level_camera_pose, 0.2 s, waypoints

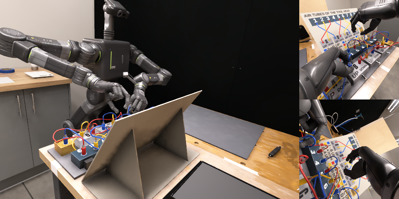R -93 271 679, 45 74 -50, 86 -50 3, 26, tips 15 26 124, 24 67 125, 7 67 125, -10 41 66, -22 39 59. L -69 351 821, -39 82 -41, -46 22 86, 7, tips 17 -36 124, 24 -58 125, 6 -58 126, -11 -43 55, -22 -42 51. Base. Camera 1292, 3 32 95, 100 -8 0
R477568420545574450586450503026t500500500i500500500m500500500r500500500l500500500 L483588455461582459454522586007t500500500i500500500m500500500r500500500l500500500 B500500500

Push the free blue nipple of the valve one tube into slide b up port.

R477568420545574450586450503027t500499500m499500500r500500498l500500499 L483588455459583463463522590000t500490497i499504499m500506498r501501501l501500500
